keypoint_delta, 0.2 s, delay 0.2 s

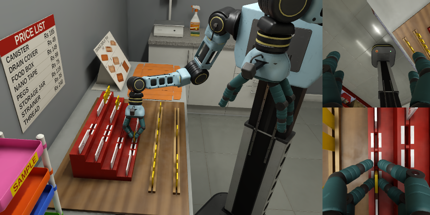R -94 695 922, -2 92 -39, -100 0 5, 6, tips 19 -12 130, 19 10 129, -19 9 131, -19 -9 131. L 210 282 473, 0 100 0, -73 0 68, 112, tips 19 66 131, 19 -66 131, -19 -66 131, -19 66 131. Base. Camera 774, 2 51 86, 100 -4 0

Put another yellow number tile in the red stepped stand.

R499492500515500499486500501t500494501i500509502m500508500r500492500 L500500500 B500500500
